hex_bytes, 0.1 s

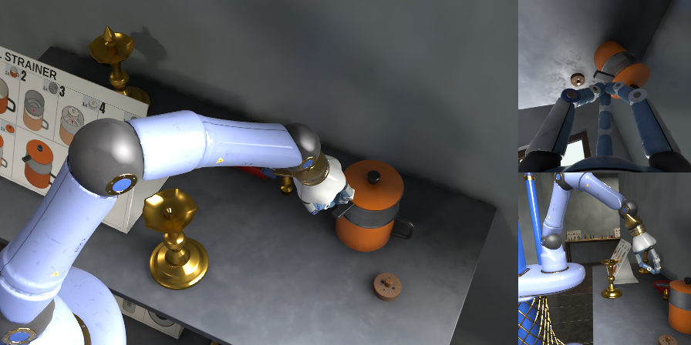R 130 1077 762, 31 92 26, 66 -40 63, 0, tips 0 -7 147, 7 4 147, -6 5 147. Base. Camera 1296, 0 79 61, 100 1 0

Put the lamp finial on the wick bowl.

8B9840868850844671C848007927FE86883F7FE78A83F7FD800800800
